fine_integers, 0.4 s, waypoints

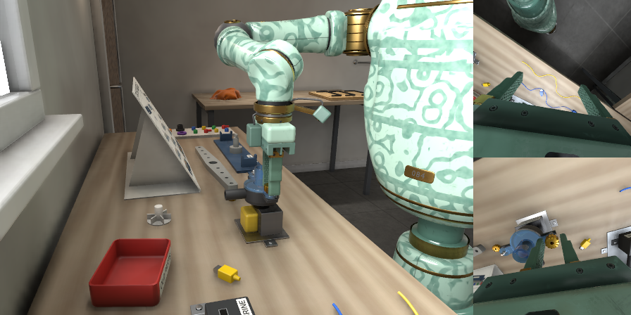R 432 -129 122, 0 0 -100, 45 89 0, 32. L 319 249 286, -1 0 -100, -1 100 0, 110. Base. Camera 847 327 366, -57 -77 -30, -81 59 0
43191,-12888,12221,-7275,-30556,-31,3171,31936,24920,28640,124,-31304,-3,11000,0,0,0

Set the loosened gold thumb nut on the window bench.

43241,-12882,12277,-12094,-28942,-13,3171,31941,24915,28643,123,-31305,-1,11000,10,-1,3
